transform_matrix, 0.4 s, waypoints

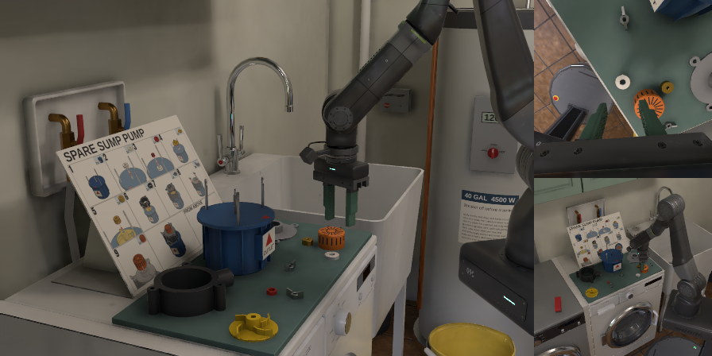R 396 -212 97, -1 0 -100, 46 -89 0, 46. Camera 855 976 530, -24 -93 -27, -97 25 -1
matrix: 0.889 0.459 -0.008 0.396 0.459 -0.889 -0.001 -0.212 -0.007 -0.003 -1.000 0.097; gripper: 0.046

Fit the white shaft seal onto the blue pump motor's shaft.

matrix: 0.868 0.497 -0.001 0.414 0.497 -0.868 0.003 -0.204 0.000 -0.003 -1.000 0.065
